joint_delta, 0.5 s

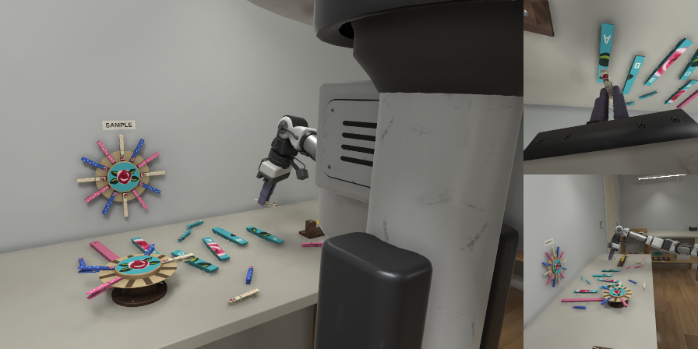R joints 59 82 -62 65 -101 91 156, 867 -282 116, 33 17 -93, -45 90 0, 9. Torso joints 617. Base. Camera 33 285 398, 81 -54 -20, -55 -83 2

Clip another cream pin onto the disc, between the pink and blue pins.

R505491483591497515525491
